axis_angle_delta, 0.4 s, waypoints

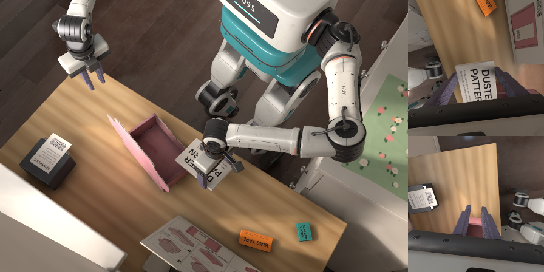R 566 -199 218, 0 -1 -100, -100 5 0, 28. L 469 226 116, 2 6 -100, 100 10 2, 98. Base. Camera 786 477 1338, -28 -27 -92, -73 68 2

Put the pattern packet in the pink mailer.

right rotation: 0.96 0.27 -0.03 0.1
left position: 5.2 -14.1 -0.6; rotation: 0.24 -0.18 -0.96 8.7; gripper: 9.6
base: 0.0 0.0 0.0
